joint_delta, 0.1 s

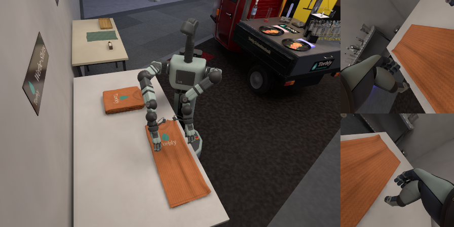R joints 108 11 48 61 28 -16 -54, 676 -75 150, 0 1 -100, 87 50 0, 45, tips 13 11 104, 18 68 105, 3 68 105, -11 68 102. L joints 122 1 44 91 62 2 24, 570 105 150, -1 0 -100, -87 -50 1, 44, tips 12 -11 105, 18 -67 105, 3 -68 106, -11 -68 102. Torso joints 739. Base. Camera 1463 126 1196, -72 -12 -68, -21 98 5

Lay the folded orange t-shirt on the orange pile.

R507500500503502497502499t500501500i500500500m500499500r500500500 L508500499504499495500500t500500500i500500500m500501500r500500500 T474 B500500500
